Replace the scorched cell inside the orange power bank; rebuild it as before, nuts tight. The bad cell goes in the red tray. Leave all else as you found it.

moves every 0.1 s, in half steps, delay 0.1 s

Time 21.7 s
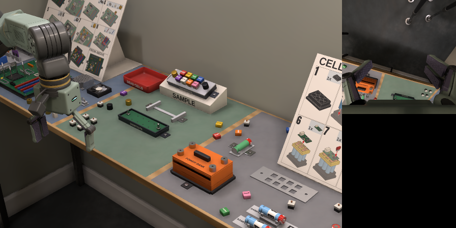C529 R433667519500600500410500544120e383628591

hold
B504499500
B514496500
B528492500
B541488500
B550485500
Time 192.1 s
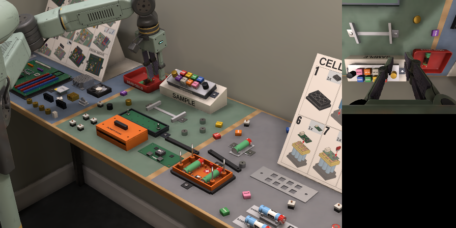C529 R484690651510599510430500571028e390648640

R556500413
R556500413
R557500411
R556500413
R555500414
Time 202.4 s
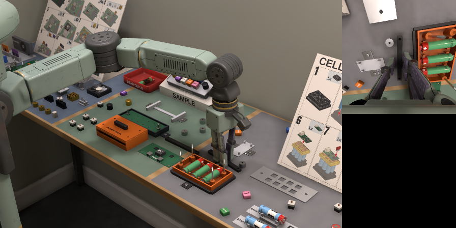C529 R526709563500600500419500441014e448652610

hold
hold
hold
hold
hold
R500486500
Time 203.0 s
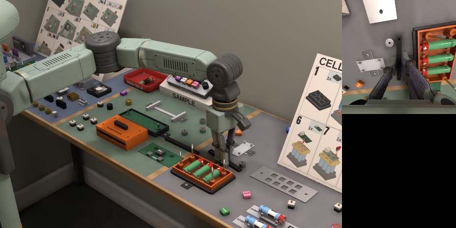C529 R526709563500600500419500441011e448652610

R498470499
R497452497500496500500
R492440493500490500500
R481432482501488503500
R469434470499490502500
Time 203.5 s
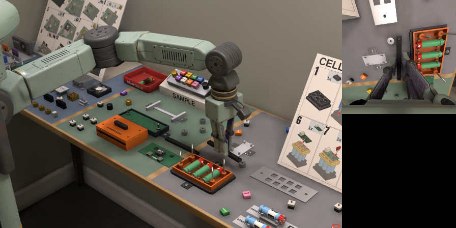C529 R524698562500600500422500437011e447645609

R461460463500490500500e491484505
R457486462500488500500
R465500469499490502500
R480500481499494502500
R491500490
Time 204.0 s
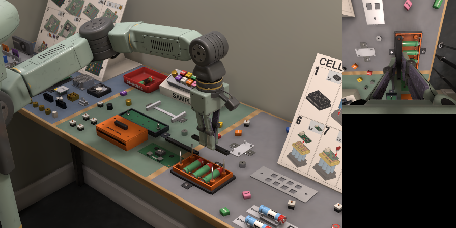C529 R515691553500600500428500431011e446642610

R497500497500498500500
hold
hold
R502510501
R502518501
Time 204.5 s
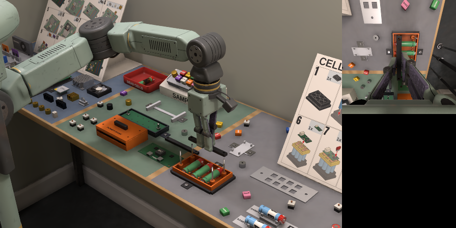C529 R514691552500600500429500430011e446643610

R500520500
R500516500
R500516500
R500514500
R500512500
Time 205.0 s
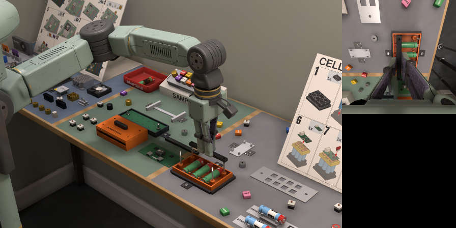C529 R514696552500600500429500430011e446645611

R500508500
R500504500
hold
hold
R500516500
